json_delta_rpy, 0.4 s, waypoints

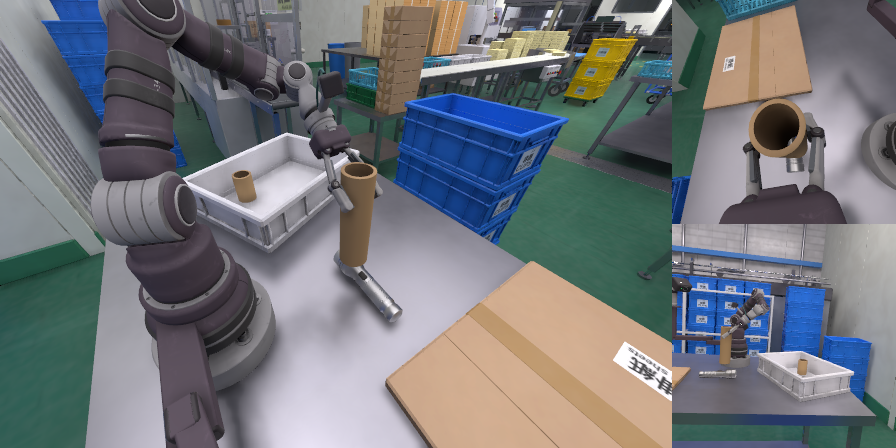R 239 -35 1004, 7 -75 -65, -100 -10 0, 45. Camera 47 -268 1197, 42 65 -64, 84 -54 0

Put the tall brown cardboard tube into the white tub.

{"arm": {"position": {"x": 32.2, "y": 79.2, "z": 20.3}, "rotation": {"roll": 0.0, "pitch": 0.1, "yaw": 29.9}, "grip": 0.39}}
